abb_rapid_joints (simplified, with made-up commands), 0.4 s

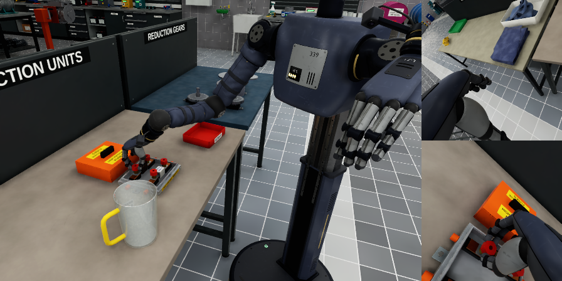R joints 21 23 -21 90 -6 -89 68, 569 -328 63, 0 0 -100, 61 -79 0, 20, tips 16 28 124, 23 63 125, 6 64 125, -10 40 64, -21 39 58. L joints 49 75 -11 122 78 -100 34, 439 370 446, 0 0 -100, -100 0 0, 96, tips 15 12 123, 21 -106 124, 4 -106 125, -13 -107 122, -28 -104 102. Torso joints 896. Base. Camera 864 549 659, -51 -71 -48, -82 58 2
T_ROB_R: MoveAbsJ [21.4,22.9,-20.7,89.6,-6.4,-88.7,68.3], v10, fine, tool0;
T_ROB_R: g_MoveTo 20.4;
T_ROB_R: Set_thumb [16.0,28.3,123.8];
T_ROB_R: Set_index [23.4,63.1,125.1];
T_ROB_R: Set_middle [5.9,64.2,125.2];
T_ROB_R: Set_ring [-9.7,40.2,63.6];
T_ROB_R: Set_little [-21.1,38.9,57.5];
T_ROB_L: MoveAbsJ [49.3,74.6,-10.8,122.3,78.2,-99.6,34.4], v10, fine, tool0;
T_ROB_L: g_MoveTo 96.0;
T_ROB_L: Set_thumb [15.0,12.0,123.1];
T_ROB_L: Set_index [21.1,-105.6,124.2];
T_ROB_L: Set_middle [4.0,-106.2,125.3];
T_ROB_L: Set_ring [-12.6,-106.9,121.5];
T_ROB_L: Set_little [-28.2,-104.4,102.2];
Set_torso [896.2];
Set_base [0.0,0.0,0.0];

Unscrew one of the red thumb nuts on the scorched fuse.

T_ROB_R: MoveAbsJ [18.7,40.8,-24.9,92.5,29.4,-59.8,25.8], v200, fine, tool0;
T_ROB_R: g_MoveTo 4.8;
T_ROB_R: Set_thumb [16.5,44.7,119.3];
T_ROB_R: Set_index [22.7,56.8,123.0];
T_ROB_R: Set_middle [5.6,56.2,122.5];
T_ROB_R: Set_ring [-9.7,40.2,59.3];
T_ROB_R: Set_little [-20.1,39.9,54.5];
T_ROB_L: MoveAbsJ [49.4,74.5,-10.9,122.1,78.1,-99.6,34.3], v10, fine, tool0;
Set_base [0.1,0.0,0.0];
